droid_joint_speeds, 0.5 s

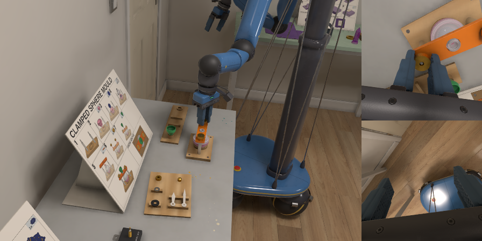R joints -24 1 124 0 -107 -143, 442 -55 973, 28 13 -95, -20 -96 -19, 94. L joints 93 21 84 0 -105 -105, 54 697 896, 0 0 -100, 21 98 0, 24. Torso joints 732. Base. Camera -470 1726 1623, 44 -72 -54, -83 -55 6

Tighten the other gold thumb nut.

[0.00, 0.00, 0.00, 0.00, 0.00, 0.00, 0.00, 0.00, 0.00, 0.00, 0.00, 0.00, -1.90, 0.59, 0.000, 0.000, 0.000, 0.000]
